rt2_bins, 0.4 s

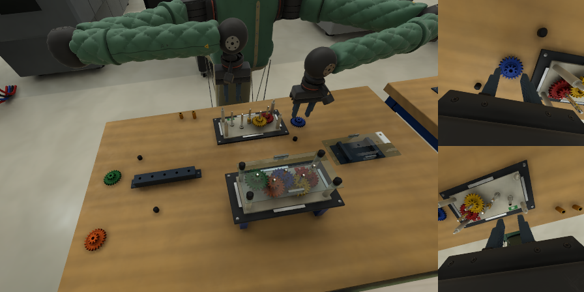R 571 -171 133, 0 0 -100, -12 -99 0, 28. L 629 87 48, 0 0 -100, -10 -99 0, 41. Camera 1126 -303 587, -61 8 -79, 19 98 -5

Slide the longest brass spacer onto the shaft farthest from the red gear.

0 97 62 108 129 127 137 190 128 127 128 128 128 128 160
